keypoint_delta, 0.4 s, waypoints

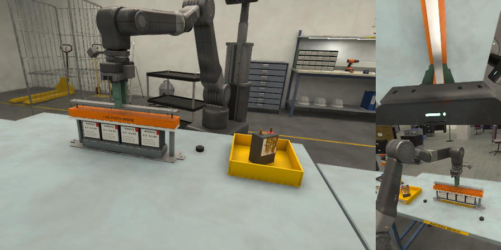R -201 160 640, 0 100 0, 25 0 97, 21. Base. Camera 321, 1 33 94, 100 -3 0

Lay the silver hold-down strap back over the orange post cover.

R500510500506501521495501479
